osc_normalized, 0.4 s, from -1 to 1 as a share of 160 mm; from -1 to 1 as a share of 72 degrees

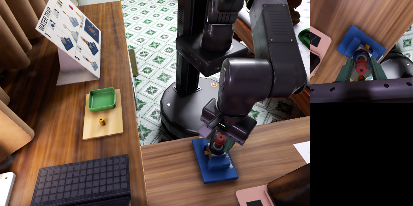R 553 -402 857, 0 0 -100, -94 -35 0, 40. Camera 730 -655 1335, -61 26 -75, 45 89 -6

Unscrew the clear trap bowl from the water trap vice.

[0.000, 0.000, 0.000, 0.001, 0.000, 0.258, 0.45]
